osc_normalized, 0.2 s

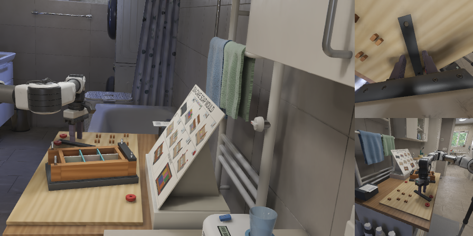R 583 148 45, 0 0 -100, -45 -89 0, 40. Camera 760 -1424 552, 14 96 -25, 99 -13 7

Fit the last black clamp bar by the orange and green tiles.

[0.000, 0.001, -0.042, 0.000, 0.000, 0.000, 0.27]
